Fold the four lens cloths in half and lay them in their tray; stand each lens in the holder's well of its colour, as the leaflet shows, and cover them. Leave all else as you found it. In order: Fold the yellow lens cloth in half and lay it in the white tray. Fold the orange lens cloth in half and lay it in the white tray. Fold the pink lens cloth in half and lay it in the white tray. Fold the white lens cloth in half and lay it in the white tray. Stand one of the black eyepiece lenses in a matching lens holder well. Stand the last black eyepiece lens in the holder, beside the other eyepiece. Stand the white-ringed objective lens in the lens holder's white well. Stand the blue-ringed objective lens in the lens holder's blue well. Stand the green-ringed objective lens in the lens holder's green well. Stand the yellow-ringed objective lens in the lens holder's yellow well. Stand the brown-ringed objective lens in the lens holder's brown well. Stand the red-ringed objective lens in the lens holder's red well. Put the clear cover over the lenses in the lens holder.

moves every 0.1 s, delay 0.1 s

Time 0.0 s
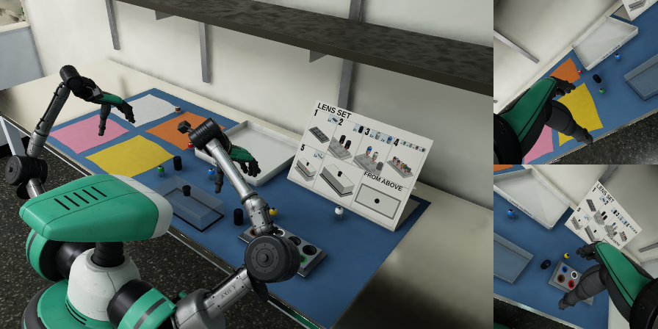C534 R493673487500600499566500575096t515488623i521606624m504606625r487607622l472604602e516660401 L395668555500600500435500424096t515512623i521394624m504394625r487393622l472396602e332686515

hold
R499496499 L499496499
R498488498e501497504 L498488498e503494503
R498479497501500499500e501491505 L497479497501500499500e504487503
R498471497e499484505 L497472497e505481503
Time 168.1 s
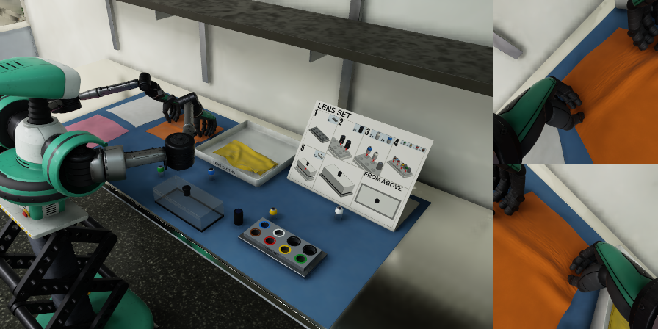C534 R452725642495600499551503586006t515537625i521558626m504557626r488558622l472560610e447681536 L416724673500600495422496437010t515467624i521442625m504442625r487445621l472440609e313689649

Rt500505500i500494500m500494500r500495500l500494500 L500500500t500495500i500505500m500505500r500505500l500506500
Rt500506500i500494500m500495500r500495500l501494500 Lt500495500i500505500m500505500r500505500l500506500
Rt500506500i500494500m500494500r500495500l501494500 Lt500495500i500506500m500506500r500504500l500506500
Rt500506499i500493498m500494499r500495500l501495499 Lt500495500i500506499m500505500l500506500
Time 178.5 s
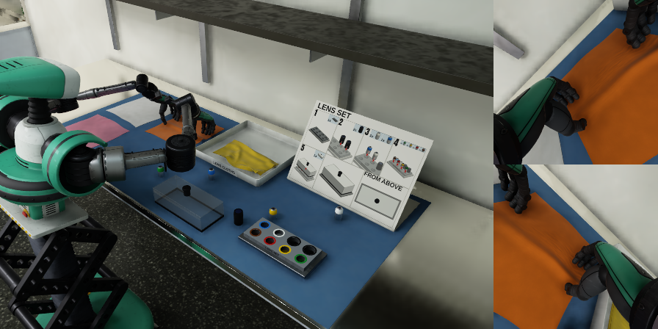C534 R450725639496600501551501586043t515518624i521576625m504576625r487577622l472579609e449681533 L415724671502600497422499437043t515482624i521424626m504424625r487424622l472421610e310690650

L500501500
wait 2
Lm500499500
Rt500502500r500496500l500496500 Lt500498500i500502499m501500500r500504500l500504500
R500500500t500506500i500497500m500498500r500494500l500495500 Lt501493499i500505499m500501500r500506500l500507500
R500500500501500499500t500505500i500496500m500495500r500496500 L499501500501500500500t500495500i500505500m500504500r500505500l500502500
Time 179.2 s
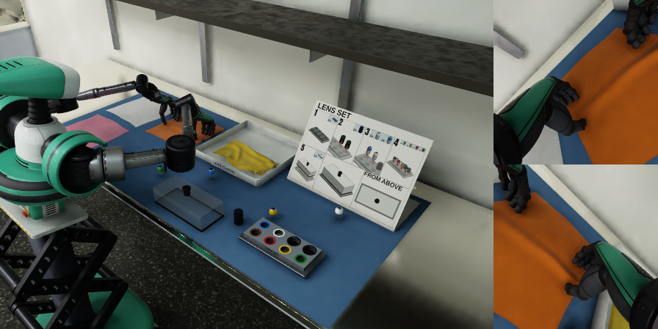C534 R450725640496600501551501586042t515519624i521576625m504576625r487575622l472576609e449681533 L415724671502600497422499437042t515481624i521425625m504424625r487426622l472424610e310690650

Ri500495500r500498500l500498500 Ll500502500
Rt500499500i500500501m499500500r500497500l500497500 Lm500504500
Rt500505500i500498500m500500499r500496500l500496500 Lm500505500
Rt500509498i500496499m500498499 Lt500497500i500503500m500501500r500504500l500504500
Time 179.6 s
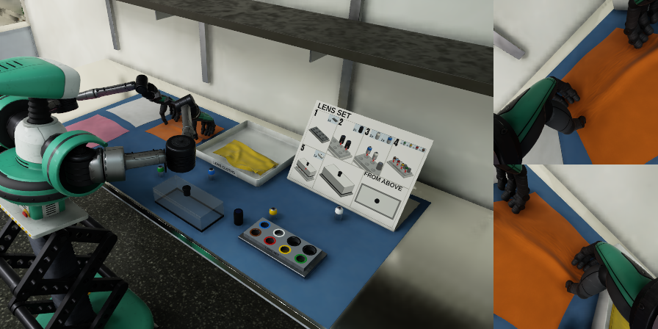C534 R450726640497600502551500586035t515522624i521573626m504573625r487570622l472572609e449681533 L415724671502600498422500437035t515477624i521429626m504426625r487429622l472427610e310690650

Rt500508499 Lt501492499i500506499m500501500l500504500
Rt500499501i500499500m500499501r500499500l500499500 Lt501492499i500506499m500501500l500504500
Rt500498502i500498501m500497501r500499500 Lt500493499i500506499m500502500r500503500l500503500
Rt500498501i500497501m500496501 Lt500496499m500503500l500503500
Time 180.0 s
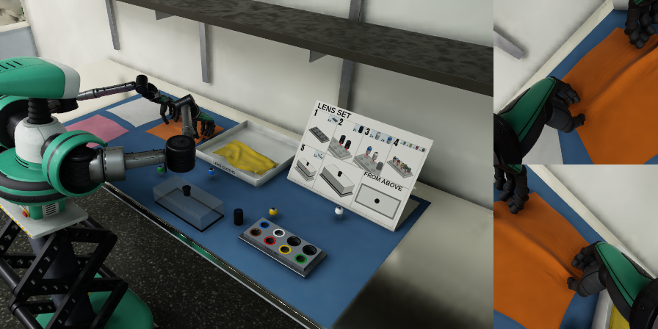C534 R450726640497600502551500586027t515528624i521569625m504571625r488568622l472570609e449681533 L415724671502600498422500437024t516470623i521434625m504427625r487433622l472431610e310690650

Rt500502500i500499500m500499500r500497500l500497500 Li500503500m500504500r500503500
Rt500508498i500497499m500498499r500496500l500495500 Lt500498500l501502500
Rr500496500 Lt500498500m500504500
Rt500505499 Lt500498500i500502500m500505500r500502500l500502500
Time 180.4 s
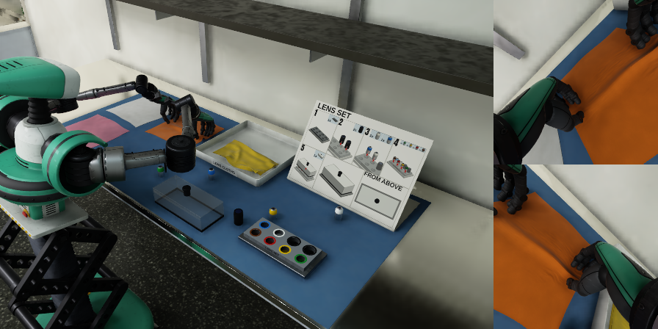C534 R450726640497600502551500586018t515533623i521565625m504567625r488563622l472565609e449681533 L415724671502600498422500437018t516466623i521438625m504428625r487436622l473434610e310690650

Rt500494501i500501501m500499501r500503500l501504500 Lm500505499
Rr500504500 Lr500502500l500502500
Rl500503500 Lt500501500r500502500l500502499
Lt499502501i500499500m500503500
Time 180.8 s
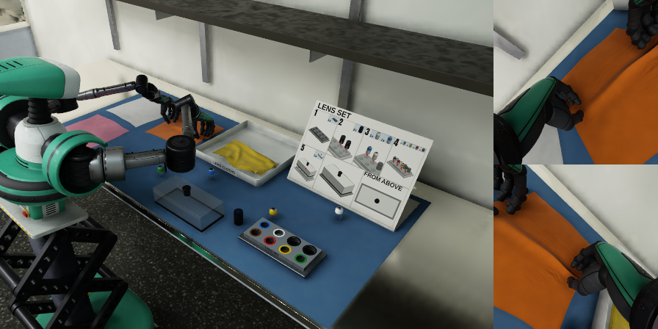C534 R450726640497600502551500586023t515529624i521566626m504567626r488566622l473569609e449681533 L415725671502600498422500437015t516465623i521439625m504430625r487438622l472436610e310690650

Lt499503501l500501500
L499500500t499503501m500502500
Rm500500499 L499498499502500499500t500503501i500497501r500498500l500498500
L499496499504500498500t500505501i500495501m500501500r500494500l500494500
L499495499505500496500t500509500i500491500m500497500r501491500l500491500
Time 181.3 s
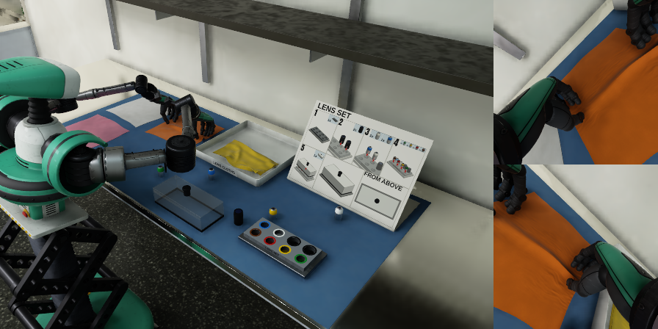C534 R450726640497600502551500586024t515527624i521566626m504566625r488567622l472569609e449681533 L415724671503600500422503437021t515470624i521436625m504432625r487437622l472435609e309690650

L499495499504500495500t500504500i500496500m500500501r500494500l500494500
Lt500506500i500495500m500497500r500493500l500493500
Rm500500501
L500501499
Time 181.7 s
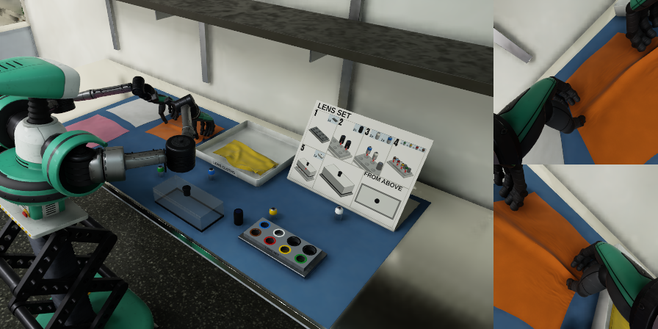C534 R450726640497600502551500586024t515527624i521566626m504567625r488567622l472569609e449681533 L414723671508600504423508437034t515478624i521429625m504429625r487428622l472425609e306690650

hold
hold
hold
L500501500
L500502500
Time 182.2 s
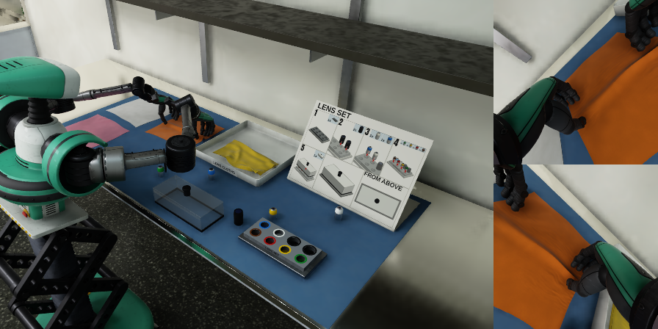C534 R450725640497600502551500586024t515527624i521566626m504566626r488567622l472569609e449681533 L414724671508600504423508437035t515479624i521428625m504428625r487427622l472425609e306691650

L500503500
L500502500t500498500i500501500r500503500l500503500
Rm500500499 Lm500501500r500502500l500502500
L501502501t500496500i500503500m500503500r500503500l500503500
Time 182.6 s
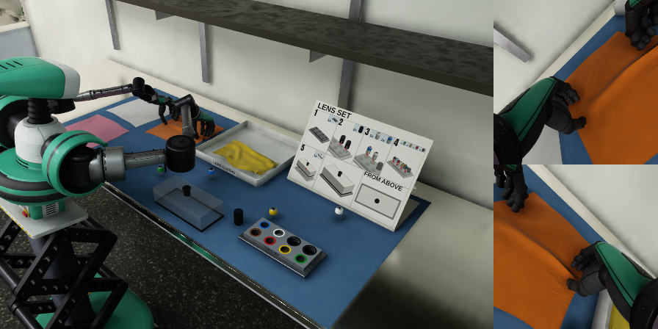C534 R450725640497600502551500586024t515527624i521566626m504566625r488567622l472569609e449681533 L414724671508600504422508437034t515478625i521429625m504429625r487429622l472427609e306691650

L502502502t500495499m500501500r500505500l500505500
L502502502t501491498i500503499m500501499r500505500
Rm500500501 L502502503t500498500i500501500m500501500r500503500
R500500500 Lt501496500i500502500r500503500l501503500
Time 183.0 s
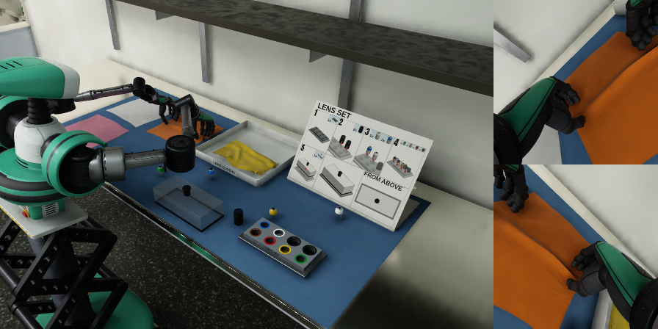C534 R450726640497600502551500586024t515527624i521566626m504567625r488567622l472569609e449681533 L415724672508600503422508437030t515476624i521432625m504430625r487434622l472432609e307691650

Lt501493499i500503500m500502500
L500502501t500497500i500501500m500502500r500498500l500498500
Lt500497500i500501500m500501500r500501500l500501500
Lt500493499i500503500m500502500r500503500l500503500
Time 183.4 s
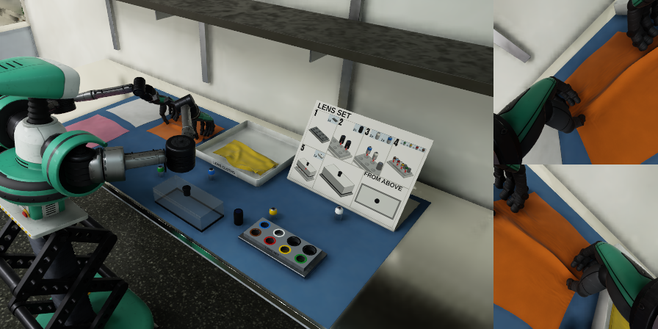C534 R450725639497600502551500586024t515527624i521566626m504566626r488567622l472569609e449681533 L415724672508600504422508437026t516474624i521434625m504432625r487434622l472432609e307691650

Ri500498500m500499500l500499500 Lt500491498i500504499
Rt500502499i500497499r500495500l500495500 Lt500491498i500504499m500502500r500503500l500503500
R501500501501500499500t501507499i500495499m500497499r500493500l500493500 L501501502t500493498i500503499m500502499r500502500l500502500
R501500502502500498500t500500501i500499500m500499500r500496500l500497500 L502500503
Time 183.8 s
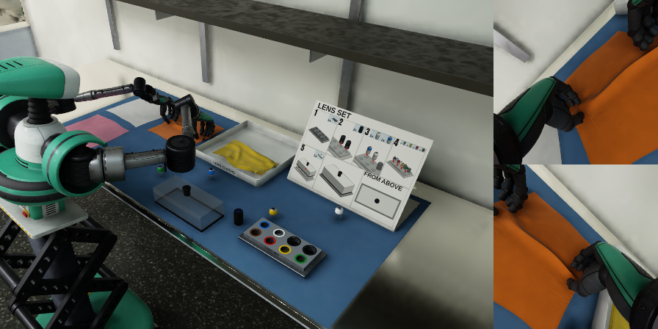C534 R450725640498600502551500586020t515530624i521563625m504565625r487563622l472564609e449681533 L415725672508600504422508437015t516467623i521438624m504434625r487439622l472437609e307691650

R501500501503500498500t500502500i500498500m500499500r500497500l500497500 Ll500501500
R501500501502500498500t500500501m500498500r500501500l500501500 L502500502t500498500m500501500
R501500501t500502500i500499500m500499500r500498500l500498500
R501500502t500506498i500498499m500498499r500497500l501497500 L502500502i500501500r500501500
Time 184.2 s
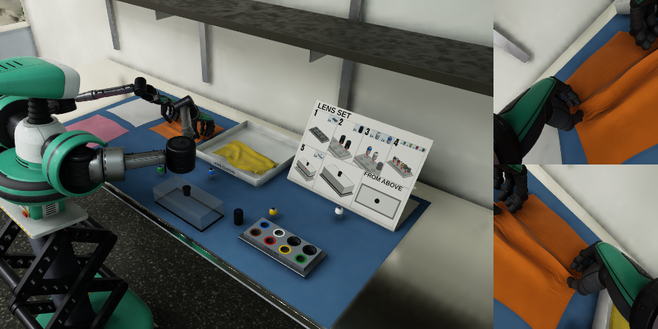C534 R451725640500600505551496586016t516531625i521562625m504563625r487561622l472563609e449681532 L416725673508600504422508437012t516464622i521439624m504436624r487439622l472438609e308691650

R502501502t499505500i500496500m500495500r500495500l501494500 L502500502t500498500m500501500l500501500
R502500502r500495500l500495500 L502500502r500501500
Rm500496501r500495500l500495500 L501500501i500501500r500501500l500501500
R501499501t500504500i500496500m500495500r500495500l500495500 Lm500501500r500501500l500501500
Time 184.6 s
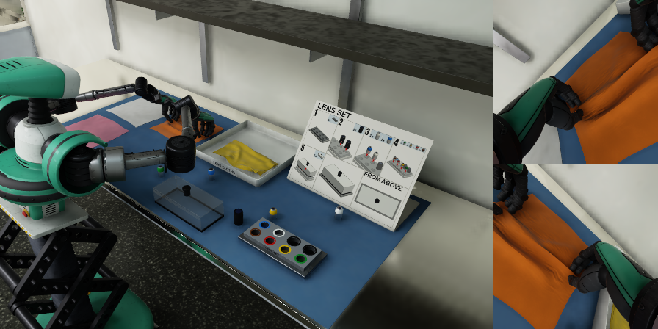C534 R451725641500600505551496586008t515535625i521558625m504558626r487554622l472555609e449681533 L417725674508600504422508437009t516463622i520441624m504437624r487441622l472439609e309691650

Rt500505500i500496500m500495500r500495500l500495500 Li500501500r500501500l500501500
Rt500506500i500495500m500494500r500494500l500494500 L500499500t500499500i500501500m500501500r500501500l500501500
Rt500506500i500495500m500494500 Li500501500r500501500
Rt500508499i500494500m500493499 Lt499498499i500501500m500501500r500501500l500501500
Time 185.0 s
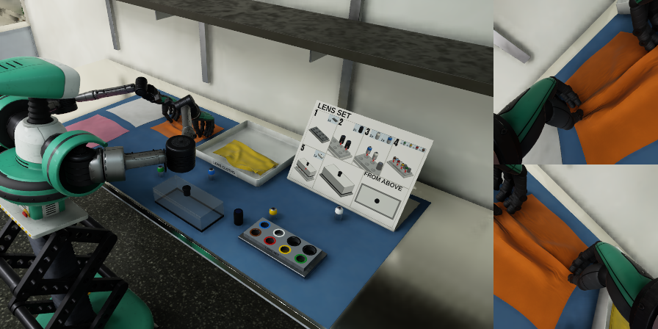C534 R451725641500600505551496586001t515537626i521554626m504553627r487548622l472549610e449681533 L417724674508600504422508437007t516462623i520442624m504438624r487442622l472440609e309691650

Rt500504499i500493499m500493499 Li500501500r500501500
Rt500507498i500495499m500497498 Lt500499500
Rt500513496i499495498m501496497
Rt501518495i499494497m501495497 Lt500499500i500501500m500501500
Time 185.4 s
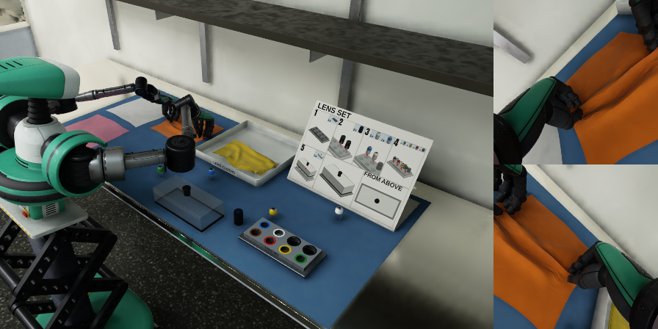C534 R452725641500600505551496586000t515536626i521551626m503552626r487547622l472549609e449681533 L417724674508600504423508437006t516461622i520442624m504438624r487443622l472441609e309691650

Ri499494498 Lr500501500l500501500
Li500501500
Lt500499500i500502500m500501500
hold
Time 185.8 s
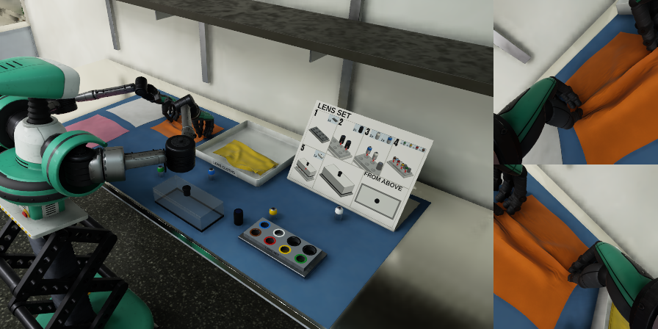C534 R451725641500600505551496586000t515537626i521551626m504552627r487547622l472549609e449681533 L417724674508600504423508437004t516461622i520443625m504440624r487444622l472441609e309691650

Lt500499500r500501500l500501500
Lt500498500
Lm500501501r500501500
R500501500 Li500502500r500501500l501501500
L500499500m500502500r500501500
R500500500 Lt500498499i500503499r500502500l500502500
L500499500i500503499m500502500
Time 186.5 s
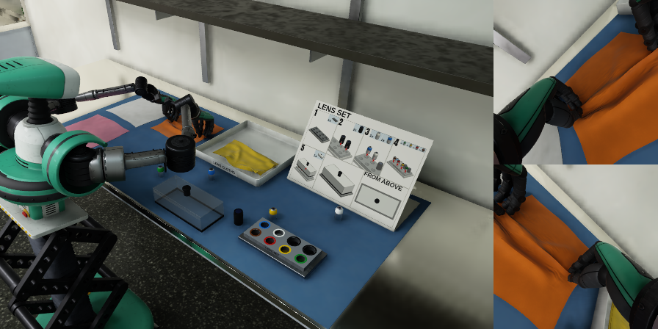C534 R451724641500600505551496586000t515537626i521551626m504552627r487547622l472549609e449681533 L417724674508600504422508437000t516459622i521445624m504442625r487446622l472444609e309691650

R500499500 Lm500501500
L500499500
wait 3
R500498500 L500498500
R500496500 L500495500
R500493500 L499493500
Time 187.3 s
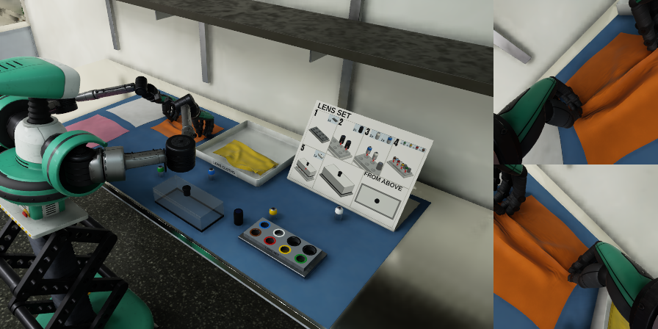C534 R451724641500600505551496586000t515537626i521552626m504551626r487547622l472549609e449680533 L417723674508600504422508437000t516458622i521445625m504443625r487447622l472444609e309690650

R500491500501500500500 L499491499t500499500
R500489500 L499490499
R500489499 L500489499499500500500
R500489499 L500489499
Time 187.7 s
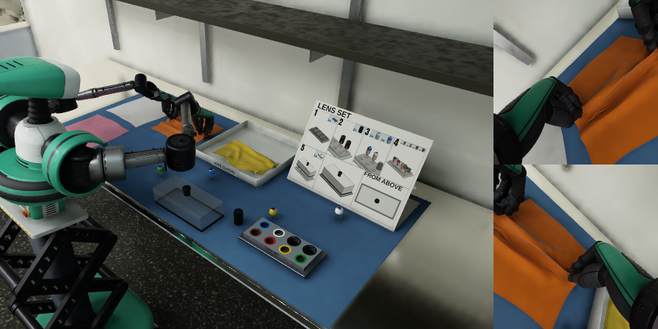C534 R452720641500600505551495586000t515537626i521552626m504551626r487547622l472549609e449679533 L417720674508600504423508437000t516458622i521446624m504443625r487447622l472444609e309689650

R500490500 L499489500t500498500i500502500m500501500r500501500l500501500
R500490500 L499490500t499505502i500499501r500503500l500503500
R500490500 L499490500t499502502i500502501m500504501r500503500l500504500
R500492500 L499492499t499500502i500503501r500501500l501501500
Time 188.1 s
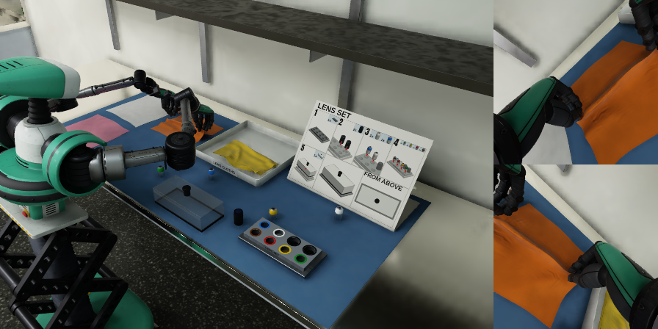C534 R452716641500600505551495586000t515537626i521552626m504551626r487547622l472549609e449677533 L416716673508600503423508437001t516460623i521445625m504444625r487448622l472446609e310688650

R500494500 L500494499i500504500m500504500l501500500
R500497500 L500497500t500497500m500502499
Lt500495498i500505498m500502499
Lt501491497i500507498m500503499
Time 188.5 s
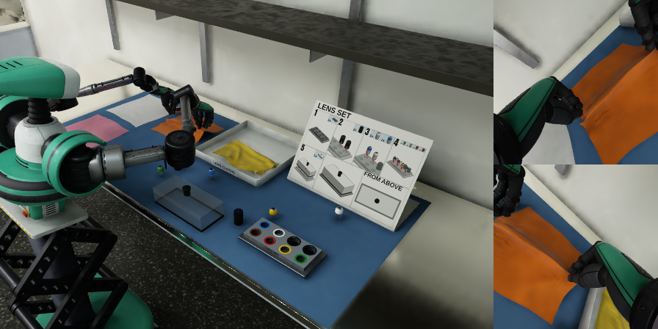C534 R452714641500600505551495586000t515537626i521552626m504551626r487547622l472549609e449677533 L416714673508600503423508437000t515459624i521448626m504448625r487449622l473447609e310687650

Lt501493498i500505499m500502500
Lt501497499i500503499m500501500
Lt501496499
Lm500501500
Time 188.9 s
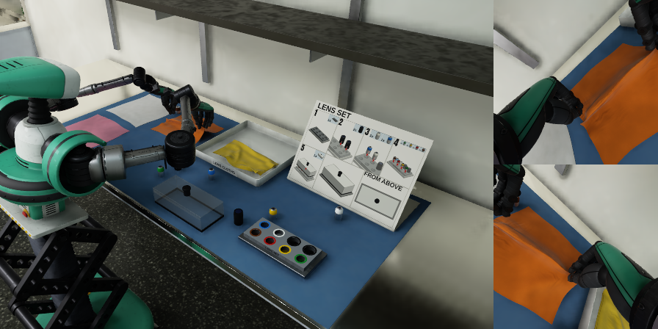C534 R452714641500600505551495586000t515537626i521552626m504551626r487547622l472549609e449677533 L416714673508600503423508437000t515459624i521450625m504449625r487449622l473447609e310687650

Lt501495499
Lt501495499
Lt501496499i500499500
hold
Lt500496499
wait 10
Lt501497498
hold
Lt501496498
Lt501494499m500501500
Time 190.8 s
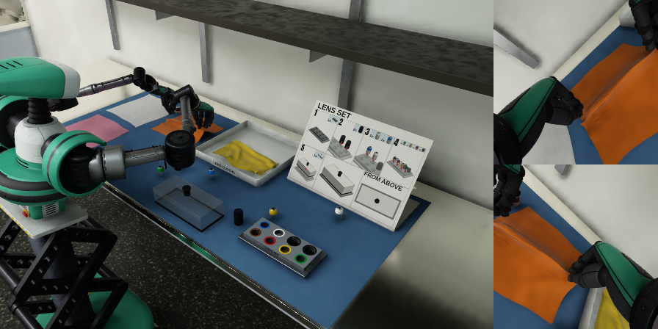C534 R452715641500600505551495586000t515537626i521552626m504551626r487547622l472549609e449677533 L416714673508600503423508437000t514461624i521451625m504450625r487449622l473447609e310687650

Lt500494499
hold
Lt500496499
Lt501497499i501498500m500500499
Lm500500499
Lm499500500
Lt500496498m500500501
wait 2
Lt501495499i500499500m500501499
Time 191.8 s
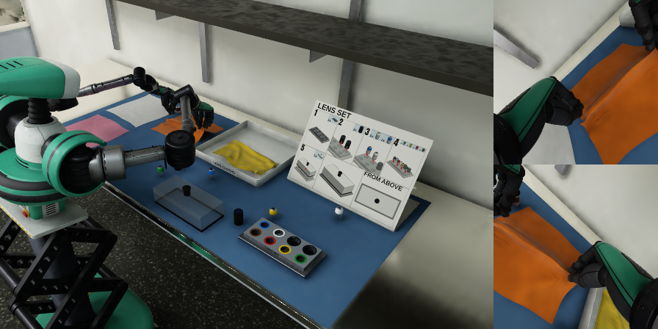C534 R452715641500600505551495586000t515537626i521552626m504551626r487547622l472549609e449677533 L416714673508600503423508437000t514460625i521451625m504450625r487449622l473447609e310687650

hold
hold
hold
Lt500496499
hold
Li500498500
hold
Lt501497499
hold
hold
Lt501496499
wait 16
L501500500499500501500t500497498i501495501m500499500l500499500
L502501499498500502500t500499499i501496500m500498500r500499500
L502502500498500502500t500506499i501490501m500492500r500493500l500495500
L502503500498500502500t500503500i501496499m500496500r500496500l500496500
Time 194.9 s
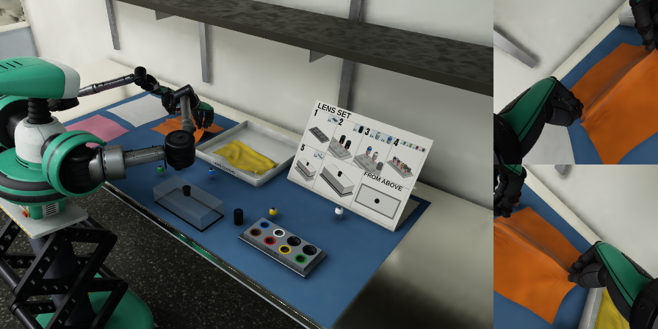C534 R452715641500600505551495586000t515537626i521552626m504551626r487547622l472549609e449677533 L417715673506600501422505437000t514461624i522448626m504448625r487447622l473445609e311687650

L501503500498500503500t500507500i500490500m500492500r500492500l500494500
L500504500498500504500t501503501i499495500m500496501r500496500l500495500
L500505500498500504500t501508500i499490500m500492500r500492500l500493500
L501506500t501503500i499497499m500497500r500497500
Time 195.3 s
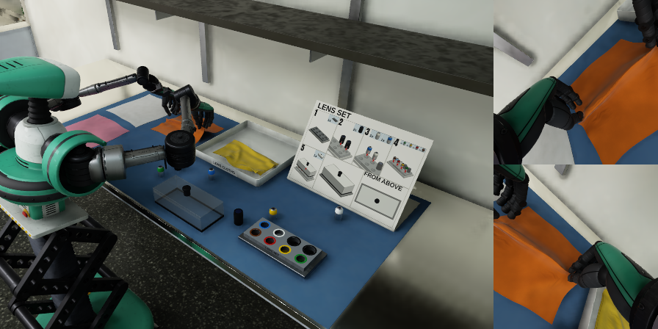C534 R452715641500600505551495586000t515537626i521552626m504551626r487547622l472549609e449677533 L417717673500600498422499437016t515469624i521437625m504438625r487438622l473437609e314687649

L500506500499500502500t500507500i500493500m500493500r500493500l500492500
L499507500499500502500t500510500i500490500m500489500r500490500l500490500
L500507500498500502500r500490500l500490500
L500508500498500502500m500494500
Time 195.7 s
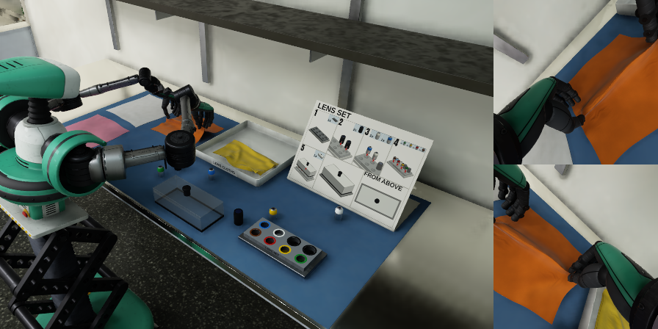C534 R452715641500600505551495586000t515537626i521552626m504551626r487547622l472549609e449677533 L417719673498600496422496437034t515478624i521428625m504429625r487428622l472427609e315687649

L500508500
L500509500
L500507500
L500506500
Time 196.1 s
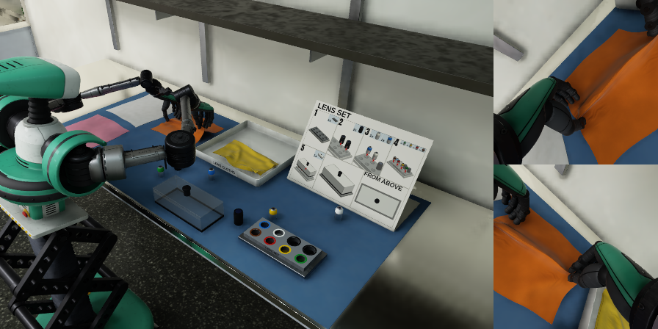C534 R452715641500600505551495586000t515537626i521552626m504551626r487547622l472549609e449677533 L417723674497600495422494437038t515480624i521427625m504427625r487426622l472424609e316689649

L500504500
L500503499
L499501498
L497500497
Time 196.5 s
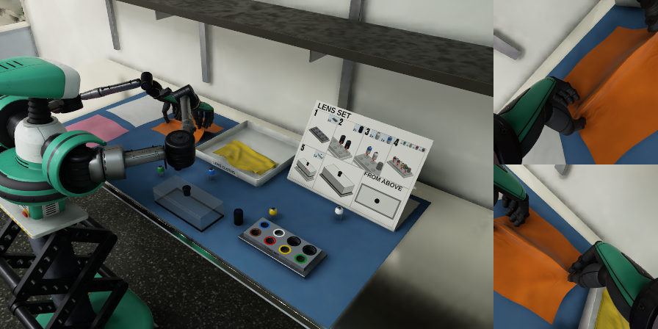C534 R452715641500600505551495586000t515537626i521552626m504551626r487547622l472549609e449677533 L417724673497600495422495437038t515480624i521427625m504427625r487426622l472424609e315689648

L496500496
L496500495
L496500495
L495500495
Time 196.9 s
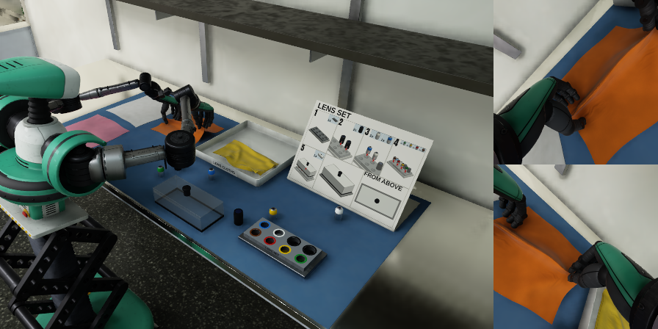C534 R452715641500600505551495586000t515537626i521552626m504551626r487547622l472549609e449677533 L416724672497600495422495437038t515480624i521427625m504426625r487426622l472424609e313690649

hold
hold
hold
hold
L501498500498500503500
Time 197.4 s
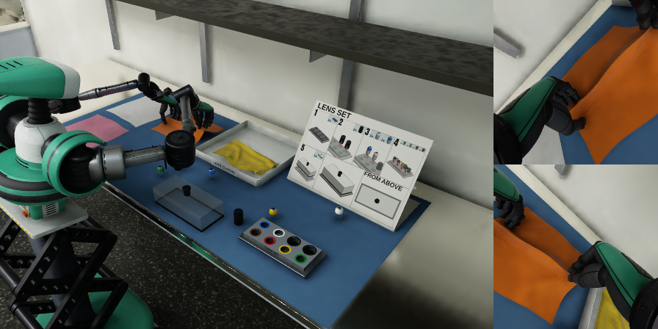C534 R452715641500600505551495586000t515537626i521552626m504551626r487547622l472549609e449677533 L415724671497600495422495437038t515480624i521427625m504426625r487426622l472424609e313690649

L503497501495500506500m500502500
L503496501493500509500
L503497501492500509500m500500501r500502500l500501500
L503497501492500509500t501495500i500502500m500501500r500505500l500505500
